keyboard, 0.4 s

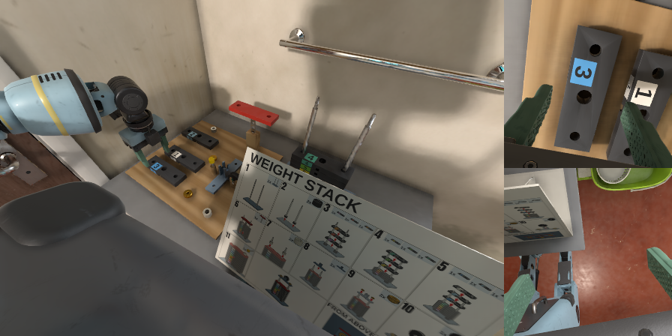R 340 146 -54, -1 100 0, 89 0 -45, 110. L -309 431 442, -6 100 4, 57 0 82, 68. Base. Head 27 48. Camera 514, 0 74 67, 100 0 0

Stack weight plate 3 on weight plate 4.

L> f51
